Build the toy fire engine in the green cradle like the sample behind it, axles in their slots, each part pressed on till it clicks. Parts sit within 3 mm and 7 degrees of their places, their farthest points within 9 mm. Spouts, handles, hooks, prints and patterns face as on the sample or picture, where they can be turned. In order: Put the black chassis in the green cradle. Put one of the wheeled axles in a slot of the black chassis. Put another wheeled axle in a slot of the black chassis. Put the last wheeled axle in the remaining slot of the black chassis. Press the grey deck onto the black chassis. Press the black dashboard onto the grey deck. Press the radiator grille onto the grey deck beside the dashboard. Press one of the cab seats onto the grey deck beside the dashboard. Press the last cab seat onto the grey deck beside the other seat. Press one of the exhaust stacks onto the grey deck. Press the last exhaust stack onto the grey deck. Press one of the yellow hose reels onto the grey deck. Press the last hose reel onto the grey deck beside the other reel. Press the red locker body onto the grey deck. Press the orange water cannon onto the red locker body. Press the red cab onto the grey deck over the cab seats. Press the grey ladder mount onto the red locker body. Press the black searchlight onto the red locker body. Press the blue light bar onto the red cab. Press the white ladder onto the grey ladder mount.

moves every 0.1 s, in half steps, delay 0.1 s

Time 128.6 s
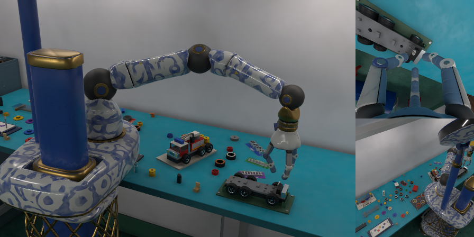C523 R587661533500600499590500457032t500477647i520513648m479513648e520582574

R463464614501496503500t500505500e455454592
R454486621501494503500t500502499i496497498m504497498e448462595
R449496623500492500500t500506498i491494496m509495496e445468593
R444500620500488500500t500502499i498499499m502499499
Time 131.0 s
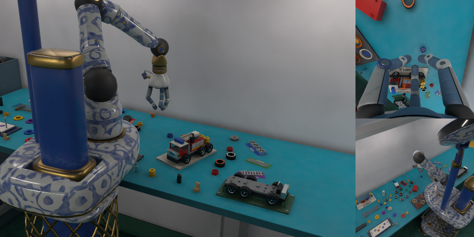C523 R481654648501600499595499533017t500483646i514508646m486509646e421547621

R377500538501478503500e432494462
R376500533502478501500e436496459
R375500530500478500500e439498458
R371500526499478502500e442500456
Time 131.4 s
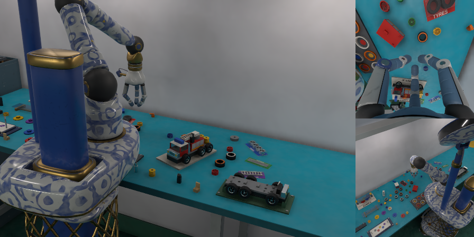C523 R455654656502600500588499547017t500483646i514508646m486509646e405546613

R371500521499478502500e447502456
R372498515501478503500e449504455
R370498511501478503500
R370500507502478501500
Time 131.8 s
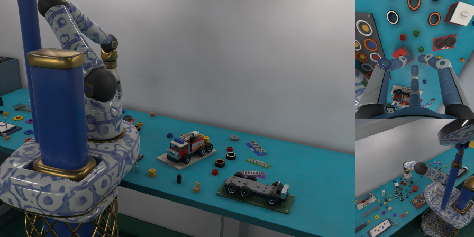C523 R428654661501600500579499561017t500483646i514508646m486509646e393546604

R371500500500478500500
R372498494499478502500e460512457
R370498491501480503500e459516458
R370500486501480503500
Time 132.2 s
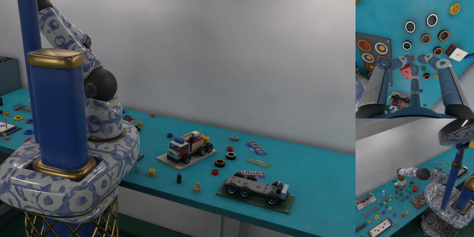C523 R400654661502600500569499573017t500483646i514508646m486509646e384548594

R373500481500478500500
R376500476500478500500
R373498469501478503500e470520460
R376498464501480503500
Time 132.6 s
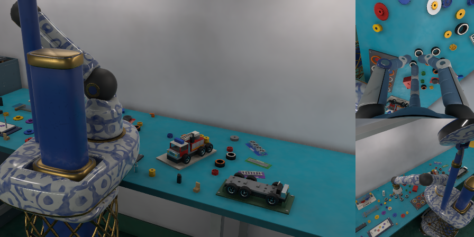C523 R373654656502600500556499583017t500483646i514508646m486509646e377552586

R378500460500480500500
R381502455500484500500
R383510450499486502500
R388524446501490503500e469536469
